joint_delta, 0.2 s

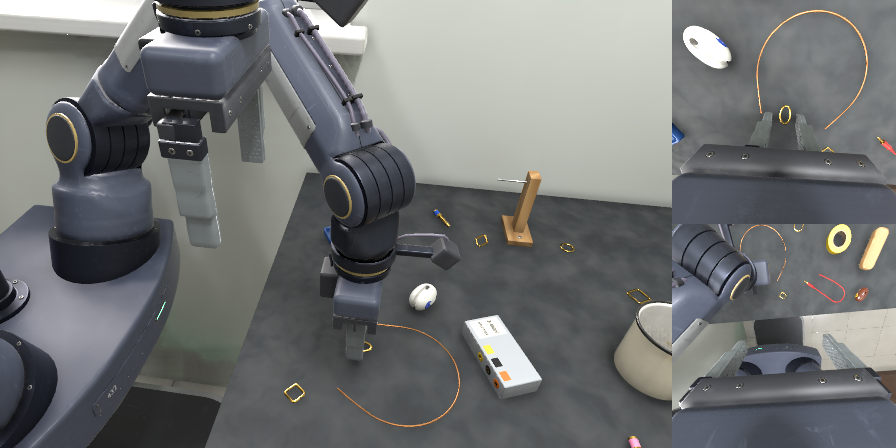R joints -33 13 6 85 -17 95 39, 369 -78 280, 0 0 -100, 0 -100 0, 110. L joints -22 47 8 89 -28 58 45, 475 2 17, 0 0 -100, -2 -100 0, 34. Torso joints 404. Camera 490 -378 482, -9 79 -61, 99 14 3

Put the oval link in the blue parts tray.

L501505498503498492501500
